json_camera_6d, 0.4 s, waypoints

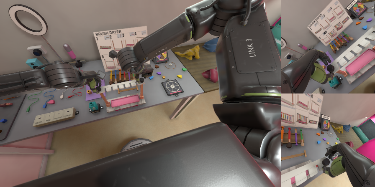R 5 -85 534, 0 55 84, 56 -69 46, 34, tips 15 23 124, 24 72 125, 6 71 125, -10 41 66, -21 39 59. L -229 -31 498, 0 55 83, 13 83 -55, 34, tips 15 -22 124, 24 -72 125, 6 -71 126, -10 -40 66, -22 -39 59. Base. Head -16 56. Camera 625, 0 -55 -83
{"right": {"position": [0.005, -0.085, 0.534], "rotation": [-0.826, -0.472, 0.308, 0.564, -0.689, 0.455], "gripper": 0.034, "thumb": [0.015, 0.023, 0.124], "index": [0.024, 0.072, 0.125], "middle": [0.006, 0.071, 0.125], "ring": [-0.010, 0.041, 0.066], "little": [-0.021, 0.039, 0.059]}, "left": {"position": [-0.229, -0.031, 0.498], "rotation": [0.992, -0.104, 0.073, 0.127, 0.827, -0.548], "gripper": 0.034, "thumb": [0.015, -0.022, 0.124], "index": [0.024, -0.072, 0.125], "middle": [0.006, -0.071, 0.126], "ring": [-0.010, -0.040, 0.066], "little": [-0.022, -0.039, 0.059]}, "base": [0.000, 0.000, 0.000], "head": [-0.272, 0.984]}

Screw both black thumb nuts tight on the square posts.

{"right": {"position": [0.006, -0.085, 0.535], "rotation": [-0.820, -0.482, 0.308, 0.572, -0.682, 0.457], "gripper": 0.024, "thumb": [0.015, 0.027, 0.124], "index": [0.024, 0.068, 0.125], "middle": [0.006, 0.065, 0.125], "ring": [-0.010, 0.040, 0.065], "little": [-0.021, 0.039, 0.059]}, "left": {"position": [-0.228, -0.031, 0.497], "rotation": [0.993, -0.096, 0.070, 0.118, 0.827, -0.549], "gripper": 0.024, "thumb": [0.015, -0.026, 0.124], "index": [0.024, -0.066, 0.125], "middle": [0.006, -0.064, 0.126], "ring": [-0.010, -0.040, 0.066], "little": [-0.021, -0.039, 0.059]}, "base": [0.000, 0.000, 0.000], "head": [-0.272, 0.984]}
